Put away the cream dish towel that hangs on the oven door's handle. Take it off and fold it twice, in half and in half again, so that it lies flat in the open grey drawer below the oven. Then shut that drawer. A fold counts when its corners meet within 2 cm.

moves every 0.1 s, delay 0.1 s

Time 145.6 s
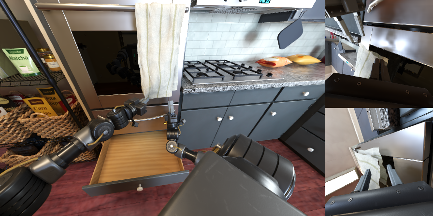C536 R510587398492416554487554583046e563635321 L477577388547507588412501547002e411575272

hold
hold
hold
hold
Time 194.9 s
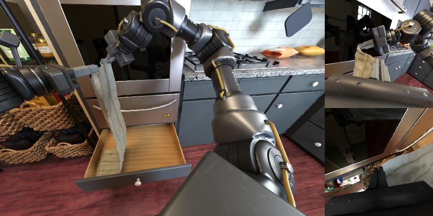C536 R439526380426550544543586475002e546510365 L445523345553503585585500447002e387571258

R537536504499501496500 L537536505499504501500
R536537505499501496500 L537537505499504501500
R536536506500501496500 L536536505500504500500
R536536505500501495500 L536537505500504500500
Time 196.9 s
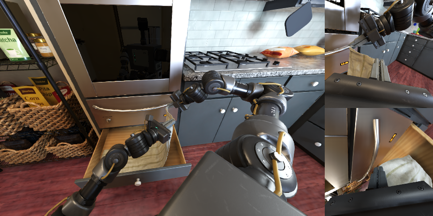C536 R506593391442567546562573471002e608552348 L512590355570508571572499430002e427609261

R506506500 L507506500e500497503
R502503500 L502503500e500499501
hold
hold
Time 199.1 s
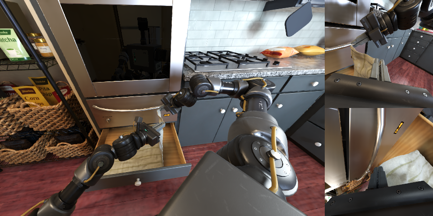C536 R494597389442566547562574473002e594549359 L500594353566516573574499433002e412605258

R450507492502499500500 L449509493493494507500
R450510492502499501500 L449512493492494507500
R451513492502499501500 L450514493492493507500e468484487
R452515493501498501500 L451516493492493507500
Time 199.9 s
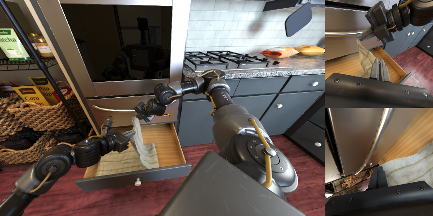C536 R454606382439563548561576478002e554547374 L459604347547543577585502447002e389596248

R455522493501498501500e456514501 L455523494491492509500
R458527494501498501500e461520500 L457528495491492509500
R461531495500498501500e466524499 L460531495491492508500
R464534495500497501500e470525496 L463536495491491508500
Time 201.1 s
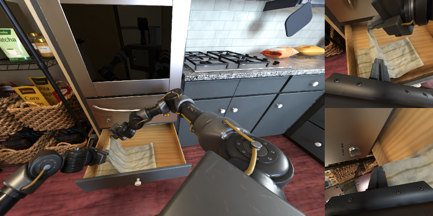C536 R414641377434562542562577485002e514570369 L418640342507576564595515472002e383592243

R481529500500497499500 L480529499492494504500
R483527499500497499500e480514488 L482526499492494504500
R486523499500497499500 L484523499493495503500
R489516499 L489516500495496502500
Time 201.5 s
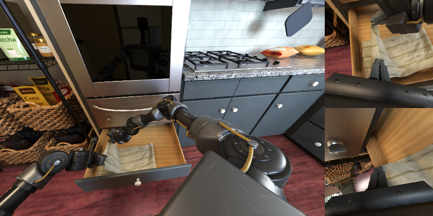C536 R405654376433563539564576487002e507578364 L409653341497584554596517479002e386593246

R493511500 L492511499497497501500
R496505500 L496506499
hold
L500500500500500501500
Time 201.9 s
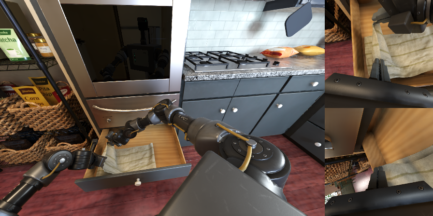C536 R402659376433564538565575488002e503581362 L406658341493587549597518482002e388594248

hold
hold
hold
R503496500 L503495500501501499500
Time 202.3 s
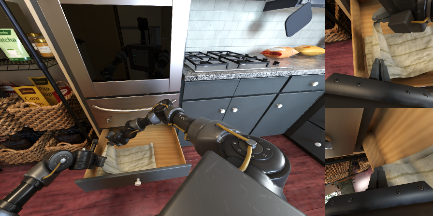C536 R402659376433564538565575488002e503581362 L406658341493587549596519482002e388594248

R507490500 L507489500503502498500
R513481501500502500500 L513480500505503498500
R517474501500503501500 L518473500507505497500
R523466502501503501500 L523465501510507496500e488496490
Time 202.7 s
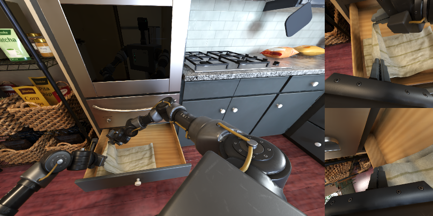C536 R405655376433564539564576487002e505578364 L409653341496585553596518480002e387594247

R527461502501503501500e527474516 L527460502511508495500e487495489
R529459502501503501500e528472515 L530457502512508494500
R531458503500504500500 L532457502511508493500
R533459504500504500500 L533457503510508493500
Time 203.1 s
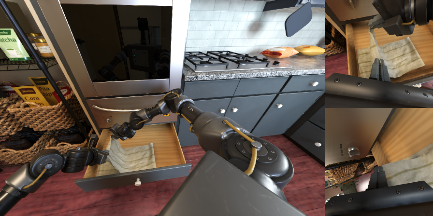C536 R415640377434562542562577485002e515569370 L419638342507576565595515472003e383592244

R534458505500503500500 L535457505510508493500
R535458506500503500500 L537457506510509492500
R536458506500503500500e532470505 L538457506510509492500
R538460506500503499500 L538458505509509492500
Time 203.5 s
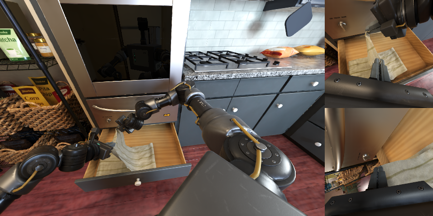C536 R428624379435562545561577482002e528560374 L433621344521565573593510464002e382591244

R539462506500503499500 L540460505509508492500
R542465507500503499500 L542464506509508492500
R543468507499503499500 L544466507509509491500
R545470507499502498500 L546468507509509491500e514504512
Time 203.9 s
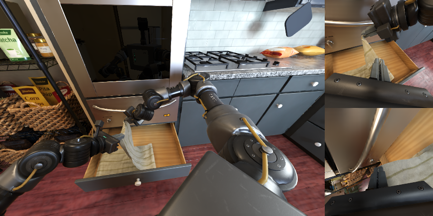C536 R444610382437562548561577480002e541550375 L448607346535554577589506455002e385590247

R546472507499502498500 L547470507509509490500e516506512
R543478507499502498500 L544476506509507491500e517509511
R537486506 L537483505507506492500e517512508
R527498504 L527495504506505494500
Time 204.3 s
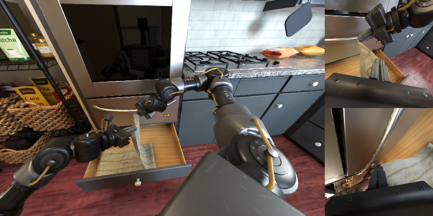C536 R460600384440564548562576477002e558543373 L465596349549540578584501446002e391592252

R517508503499500499500 L517504503504504496500
R505519501 L504515500502501498500
R493524499 L493519499500499501500
R481525497501500500500 L481523497497497503500
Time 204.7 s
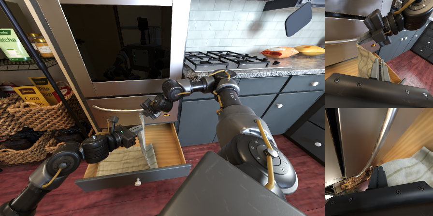C536 R466604385440565548562575476002e566545372 L471599349554534577582500443002e395598252

R472523496501499501500e471510508 L471522496495495505500
R463521494 L462521494493494507500
R458520494501498501500 L456519493492493508500
R455520493 L454519494492493509500
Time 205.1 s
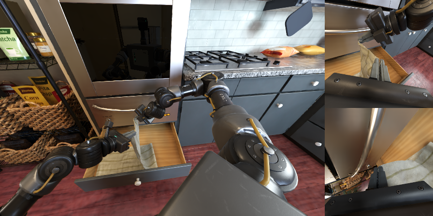C536 R454612384439564548562575478002e556549374 L459606348546542578586502448002e391598248

R456521494501498501500 L453522494491492509500
R458523493501498501500 L456526494490492509500e485486492
R461527494501497501500 L458529494490492509500e488488493
R464531495501497501500 L461534495490491509500e493493495
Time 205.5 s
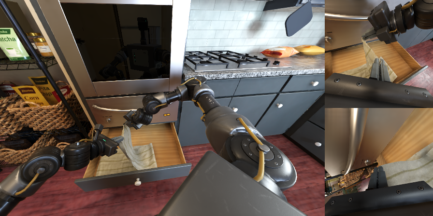C536 R438621381438563547562576480002e539555375 L442615345533556576590507457002e385594244

R467535496500497501500 L464538496490491508500e497498497
R469537496500497500500 L465539496490491508500
R470537497500496500500 L466539496490491508500
R471535497500496500500 L468537496490491508500
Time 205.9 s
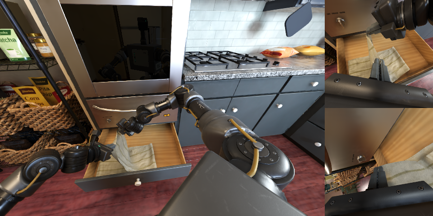C536 R425634379436562545562577483002e527565373 L428630343518569571593511466002e382593242

R474533498500496500500e474519491 L472535497490492507500
R477531498500497499500 L474533498490492506500
R478529498500497499500 L476531498491493505500
R479528498499497499500 L478530498491493504500
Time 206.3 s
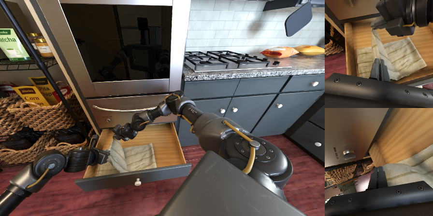C536 R416645379434562542563576485002e517572370 L418642343506577563595515473003e384593244

R480527498499497499500 L479529498491494504500
R482525499499497499500 L481527499492494504500
R484521499 L484522499493495503500
R489516499500499499500 L488516499495496502500
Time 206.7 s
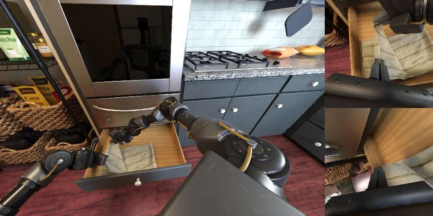C536 R407657378433564538565575487002e509579365 L410654342496585553596517480003e387594247

R492510499500499499500 L491510499497497502500
R496505500 L496505499
R499502500
hold
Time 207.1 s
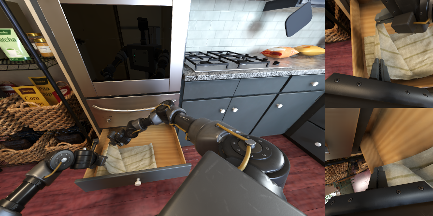C536 R404661378433565537565575487002e505582362 L406658342492587550597519482003e389594249

hold
L500500500
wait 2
R503495500 L503495500501501499500
R506489500501501501500 L506489500504503498500
R510479501501502501500e511485509 L511480500507505497500e488498489
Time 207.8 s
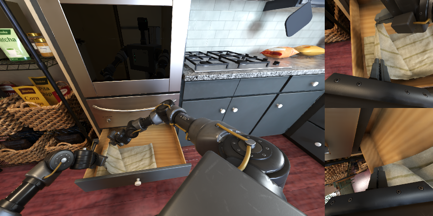C536 R405660378433565537565575487002e506582363 L407657342493586550597518482003e389594249

R513471500501503501500e515481512 L517473500510506497500e486499485
R518462501501503501500e520476514 L522465501514508495500e484500482
R522459500501503501500e524476514 L526460501516510494500
R525455502501504502500e527474514 L528457502516510493500
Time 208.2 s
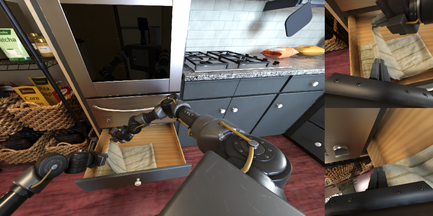C536 R411649378434563541564576486002e511576367 L414647342502578562596517476003e384594244

R528455502501504501500e529474513 L531456503516510493500
R531456503500503501500e530475510 L534458503515509492500
R533457503500503500500e531473510 L535458504514508492500
R535457504500503500500e532472508 L536458504513508491500
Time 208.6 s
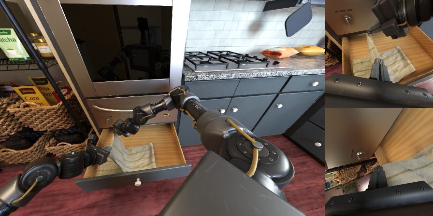C536 R422632379434561544561577484002e522566372 L426630343518563576593514467003e380595238

R536457505500503500500e532470506 L537457505513508491500
R538458506500503499500 L539458505513508490500
R538460505500503499500 L540460505512508490500
R541462506499503499500 L542462506511508490500
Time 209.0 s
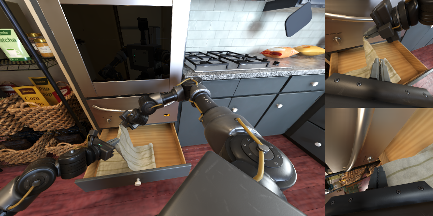C536 R436616380436561547561577481002e535555375 L440614345532547583591509460002e381597237

R543465506499503499500 L544464506511508490500
R545468507499502498500 L546467506510508490500
R545470507499502498500 L547469506510509490500
R546474507498502498500 L547472507509509490500
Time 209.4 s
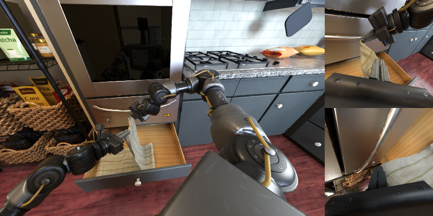C536 R450604382438562548561577479002e549546375 L454602347544532584588504452002e387601241

R545478507498502498500 L545478507508508491500
R544485507498502498500 L544485506507507493500
R543491506 L543491506506506494500
R541497506498501499500 L542496506505505495500
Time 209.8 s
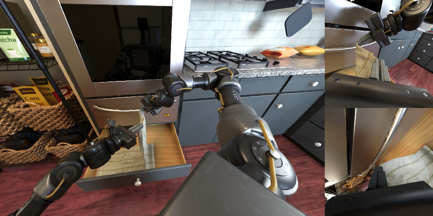C536 R469595386441565548562575476002e567543371 L474593350557516581582500442002e396605248

R539499506498501500500 L540498506505505496500
R536500506498501500500 L536499505504505497500
R531500504498501499500 L530500504504504498500e519504509
R523500503 L523500503503503498500e514502507
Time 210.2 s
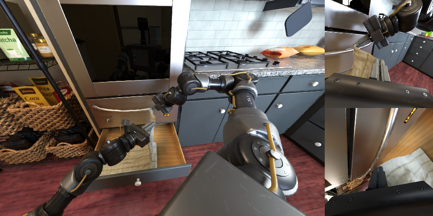C536 R482594388441566548562574473002e583545365 L487592352562509578578500438002e407609252

R515500502 L515500501
L507500501
R503500500
hold
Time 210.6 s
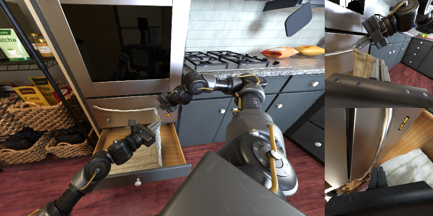C536 R489594389442567547562573472002e590547362 L494592353564506577577500436002e411609254

hold
hold
hold
hold
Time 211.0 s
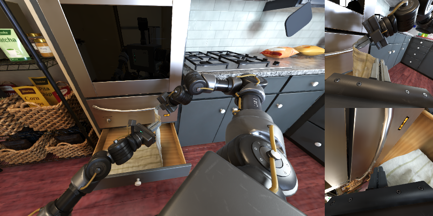C536 R489594389442567547562573472002e590547361 L494592353564506577577500436002e411609254

hold
hold
hold
hold
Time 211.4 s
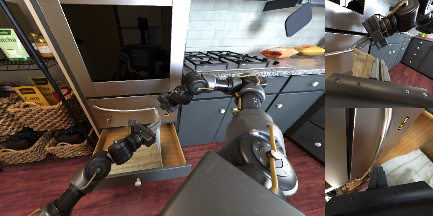C536 R489594389442567547562573472002e590547361 L494592353564506577577500436002e411609254

hold
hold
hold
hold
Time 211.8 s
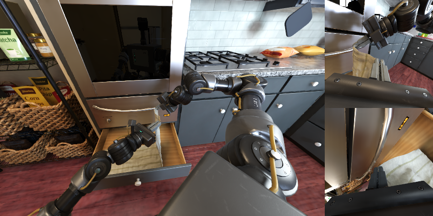C536 R489594389442567547562573472002e590547361 L494592353564506577577500436002e411609254

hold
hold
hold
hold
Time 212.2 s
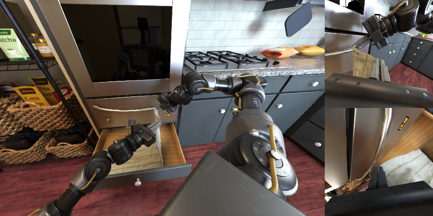C536 R489594389442567547562573472002e590547361 L494592353564506577577500436002e411609254

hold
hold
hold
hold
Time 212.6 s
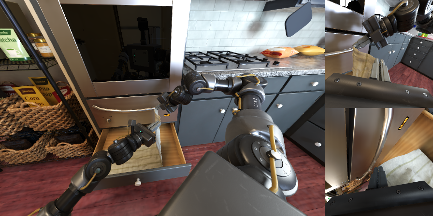C536 R489594389442567547562573472002e590547361 L494592353564506577577500436002e411609254

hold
R496500500 L496500499
R492501500 L492501498
R485502499501500500500 L485502498501499499500
R480503497501499501500e482495510 L480504497501498499500
R474504497502499501500e476494512 L474506497501496499500
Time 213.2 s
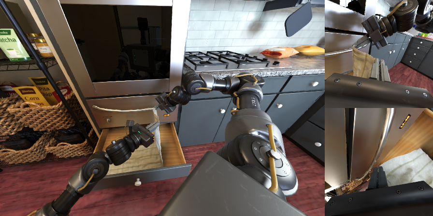C536 R487595389442567547562573472002e588547363 L492592353564506577577500436002e410610253

R470505497502499501500e470493514 L471507496501496499500
R469510496502499500500 L469512496501496499500
R470514496502499500500 L470516496500496500500
R472519496 L472520496500496500500
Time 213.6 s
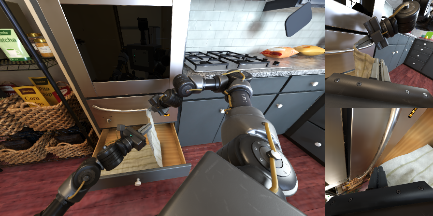C536 R476597387441565548562575475002e577544368 L481595351560503580580500440002e405612247

R473522496501499501500 L473522497499496501500
R473525497 L473526497499497501500
R473526496500499501500 L473526497499497501500
R473526496500499501500 L473527496499496500500
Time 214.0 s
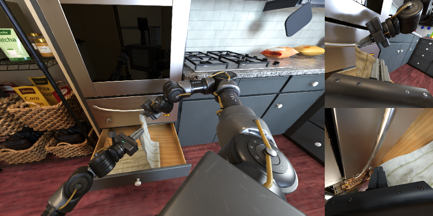C536 R465605386440564548561575477002e566547372 L471604350556505583583500444002e401616240

R474526496501499501500 L474526496499496500500
R474526496 L474526496499496500500
R474526496501499501500 L474527497499497501500
R474526496e475517503 L474527497499497501500
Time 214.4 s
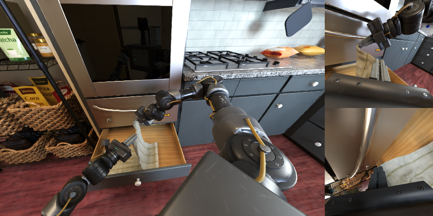C536 R455615385439563548561576478002e555554374 L460614349552506585586500448002e398619232

R475526497e475516502 L474526497499496501500
R477523497500499500500e477514501 L476524497499496500500
R480520497e481515500 L479521497499497500500
R485514497501499501500e486511499 L484515498
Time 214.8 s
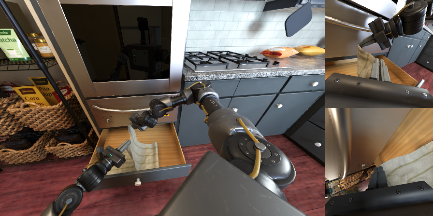C536 R445626383438562548561577479002e546561375 L451624347548508587588500452002e397622227

R490509498 L491509499500499501500
R495504499 L495505499
L498502499500499500500
hold
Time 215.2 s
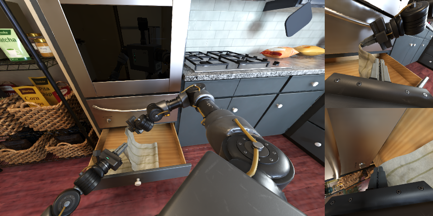C536 R441630383437561548560577480002e542564374 L446629347546508588589500454002e396622225

hold
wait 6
R504496501 L504496501
R509492501 L509491501500501500500
R516484502 L517483502500502500500e499495509
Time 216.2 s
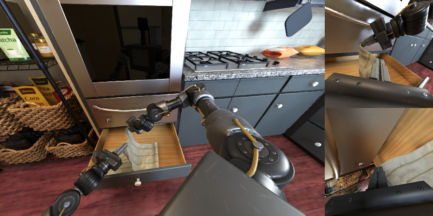C536 R441630382437561548560577480002e542564374 L446629347546508588589500454002e396622225

R523478502499500499500 L523477503500503500500
R529471503 L530470504501503499500
R534467504499501499500 L535466504501504499500
R537465504 L537463503501504499500
